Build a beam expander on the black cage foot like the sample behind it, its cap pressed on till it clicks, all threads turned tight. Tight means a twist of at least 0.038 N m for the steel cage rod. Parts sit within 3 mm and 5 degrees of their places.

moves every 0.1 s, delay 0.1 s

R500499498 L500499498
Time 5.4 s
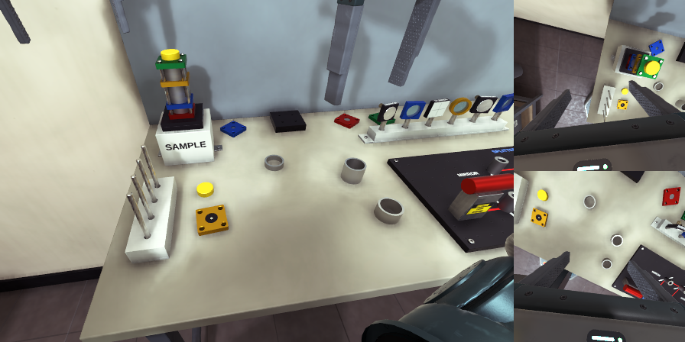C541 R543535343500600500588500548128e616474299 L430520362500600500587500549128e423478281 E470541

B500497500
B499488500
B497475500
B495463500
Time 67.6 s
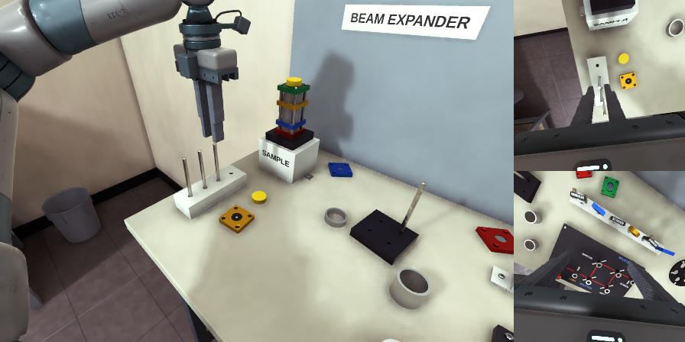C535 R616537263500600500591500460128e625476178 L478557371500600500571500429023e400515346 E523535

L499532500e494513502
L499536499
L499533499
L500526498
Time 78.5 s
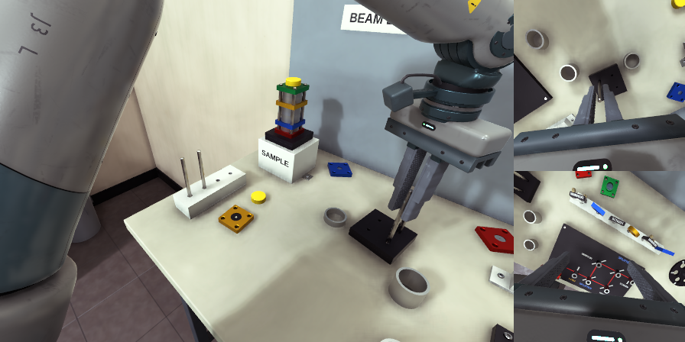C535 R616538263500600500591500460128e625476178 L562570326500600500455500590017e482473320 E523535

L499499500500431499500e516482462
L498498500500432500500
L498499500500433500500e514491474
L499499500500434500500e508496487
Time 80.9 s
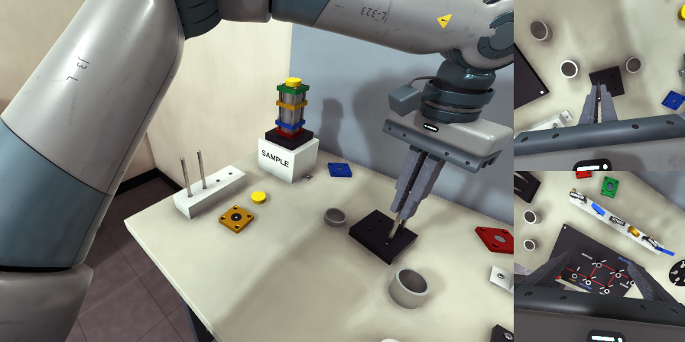C535 R616538263500600500591500460128e625476178 L562570326500600501462500593007e478489338 E523535

L499502499500570500500
L499502500500570500500
L499502500500570500500
L499502500500569500500e504525513
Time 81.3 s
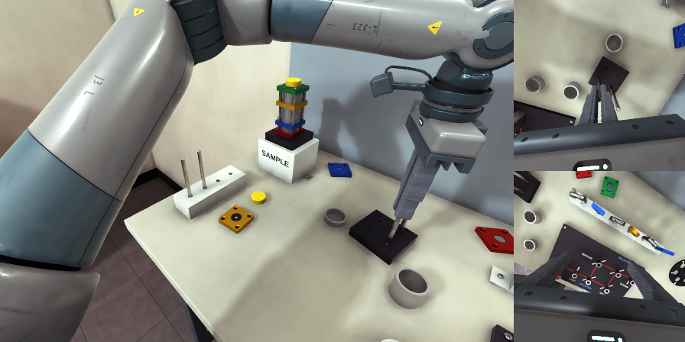C535 R616538263500600500591500460128e625476178 L562570326500600500538500592007e478498344 E523535

L499502499501569500500
L499502499501568500500e503516507
L499502499501568500500
L499502499501568500500e504517507
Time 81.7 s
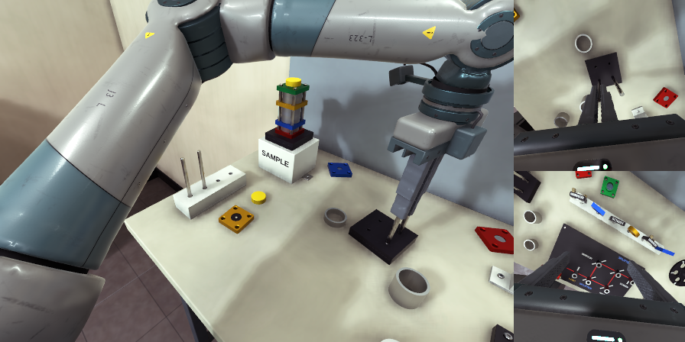C535 R616538263500600500591500460128e625476178 L562570326500600500592500540007e479505347 E523535

L499502499501569500500
L499502499501570500500
L499502499501570500500e505521507
L499502499501570499500
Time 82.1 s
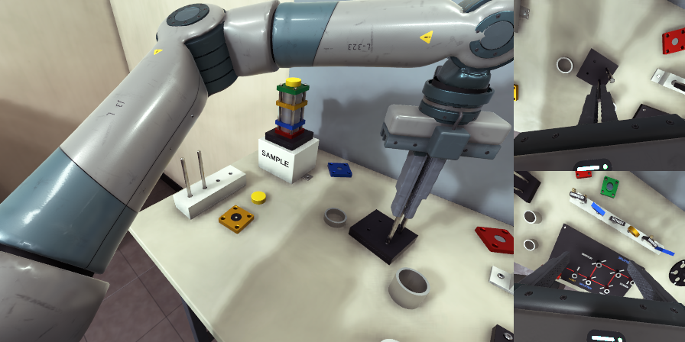C535 R616538263500600500591500460128e625476178 L562570326500600500594500465007e480511350 E523535

L499502499501570499500
L499502499501570499500e505520506
L499502499500556500500
L499502499500535500500
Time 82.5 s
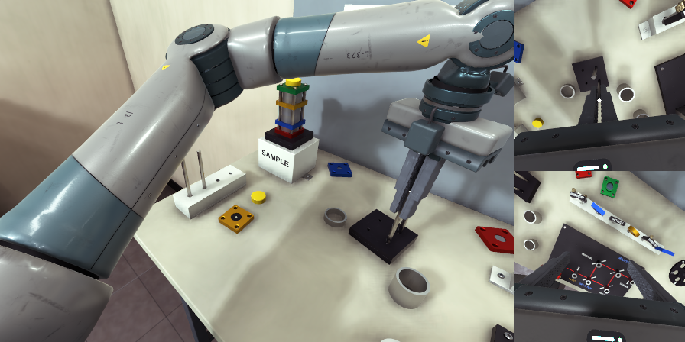C535 R616538263500600500591500460128e625476178 L562570326500600500542500409007e482517352 E523535

hold
hold
hold
hold
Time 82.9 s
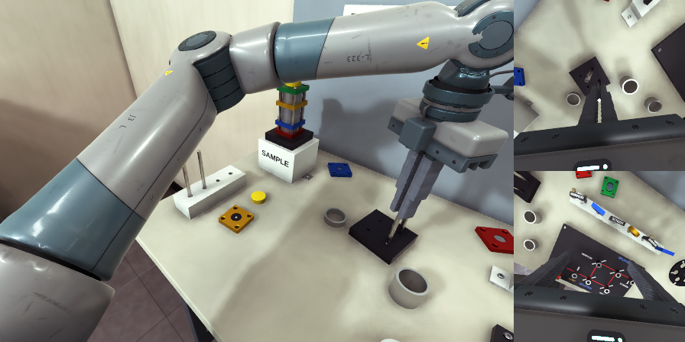C535 R616538263500600500591500460128e625476178 L562570327500600500522500403007e482519352 E523535

L499501499500478499510
L499501499500455499500e496488497
L499499499500437499500
L499497499500430500500
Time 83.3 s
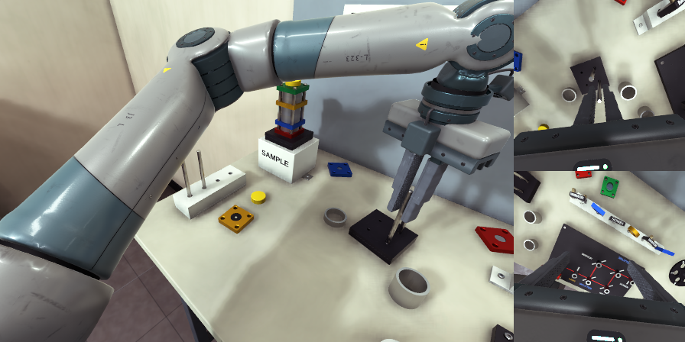C535 R616538263500600500591500460128e625476178 L562571326500600500549500413017e482518352 E523535

L498497499500428500500
L499498499500427500500e496479492
L499498500500427499500
L499499500499427499500
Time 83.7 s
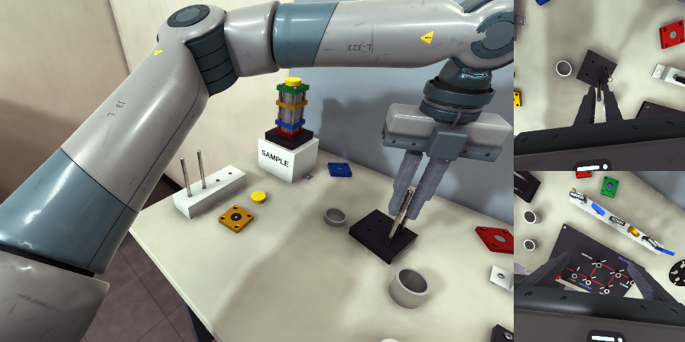C535 R616538263500600500591500460128e625476178 L562570326500600501594500466017e480511350 E523535

L499499499499427499500e496477490
L498499499499427500500
L498499499500427500500
L499499499500427500500
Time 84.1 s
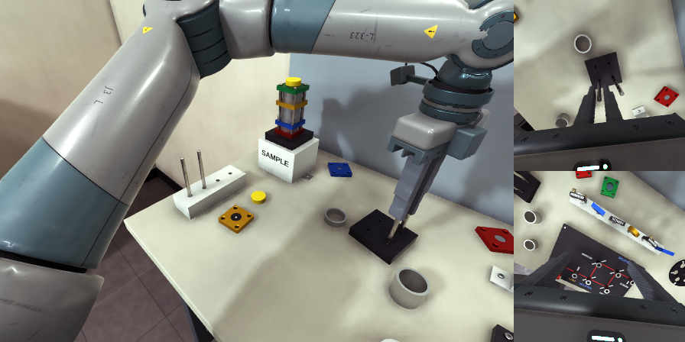C535 R616538263500600500591500460128e625476178 L562570326500600500583500555017e479503346 E523535

L499499500500427499500e499475485
L499499500500427499500
L499498500500427499500
L499498499500427500500
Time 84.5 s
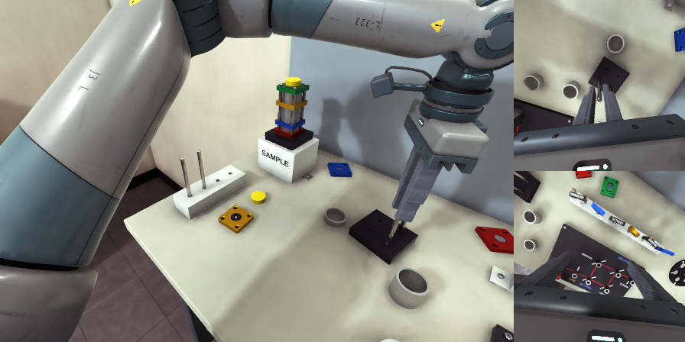C535 R616538263500600500591500460128e625476178 L562571326500600500515500599017e478495342 E523535

L499499500500427500500e503474479
L498499500500427500500
L498499500500427499500
L498499499500427499500e505473473
